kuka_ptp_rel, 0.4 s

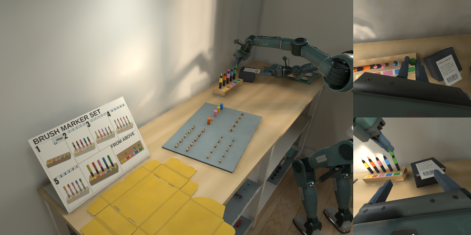R joints 79 -9 -114 47 -45 -16 -34, 654 209 108, 67 72 -18, 73 -68 0, 110. L joints 98 -6 108 43 -97 -56 157, 715 401 160, 48 13 -86, 27 -96 0, 17. Torso joints 352. Base. Camera -836 1264 795, 82 -23 -53, -27 -96 0

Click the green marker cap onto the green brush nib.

R: PTP_REL {A1 -0.28, A2 -0.21, A3 0.26, A4 -0.61, A5 -0.63, A6 0.36, A7 0.34}
L: PTP_REL {A1 -1.98, A2 0.45, A3 0.11, A4 -0.74, A5 1.04, A6 1.42, A7 -0.16}
L: GRIP(0.4)
